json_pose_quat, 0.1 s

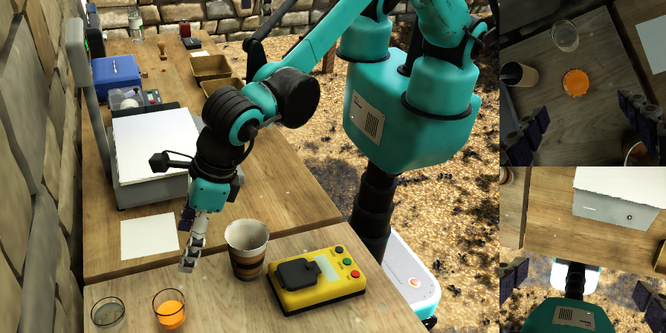R 475 47 437, 0 0 -100, 0 -100 0, 116. L 729 431 189, 33 -6 -94, -18 -98 0, 84. Camera 780 935 717, -25 -76 -59, -95 31 0
{"right": {"position": [0.475, 0.047, 0.437], "rotation": [0.001, 1.000, 0.000, -0.001], "gripper": 0.116}, "left": {"position": [0.729, 0.431, 0.189], "rotation": [0.014, 0.981, -0.088, 0.171], "gripper": 0.084}}

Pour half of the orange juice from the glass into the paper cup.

{"right": {"position": [0.476, 0.048, 0.437], "rotation": [0.001, 1.000, 0.000, 0.000]}, "left": {"position": [0.728, 0.430, 0.193], "rotation": [0.014, 0.981, -0.088, 0.170]}}
